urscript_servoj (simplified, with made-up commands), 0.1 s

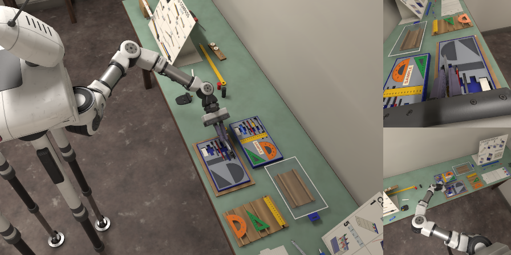R joints -53 96 118 92 13 42 98, 777 -75 867, 8 -84 -54, -100 -9 0, 8. Torso joints 651. Base. Camera 322 -977 2186, 20 59 -78, 94 -34 -1
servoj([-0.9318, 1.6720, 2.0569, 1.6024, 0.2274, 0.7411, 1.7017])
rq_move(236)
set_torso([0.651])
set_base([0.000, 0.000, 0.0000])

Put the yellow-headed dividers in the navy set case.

servoj([-0.8758, 1.6070, 2.0710, 1.5109, 0.2626, 0.8166, 1.7509])
rq_move(241)
set_base([0.000, 0.000, 0.0001])
